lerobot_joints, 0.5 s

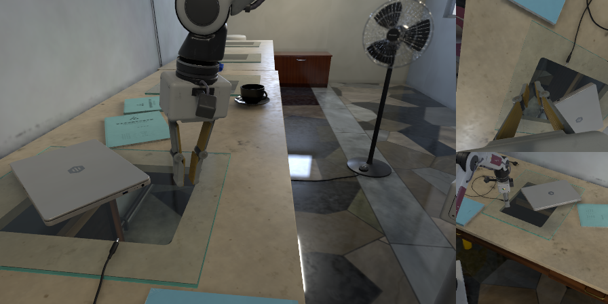R joints 40 41 85 -4 44 64, 493 -411 110, 10 -15 -98, 98 -18 12, 16. Camera 716 6 379, -54 -72 -44, -79 61 -2
{"j1.pos": 39.7, "j2.pos": 40.7, "j3.pos": 85.3, "j4.pos": -4.3, "j5.pos": 44.4, "j6.pos": 63.9, "grip.pos": 11}

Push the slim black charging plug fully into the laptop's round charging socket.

{"j1.pos": 32.4, "j2.pos": 56.8, "j3.pos": 61.1, "j4.pos": -6.8, "j5.pos": 49.6, "j6.pos": 100.0, "grip.pos": 11}
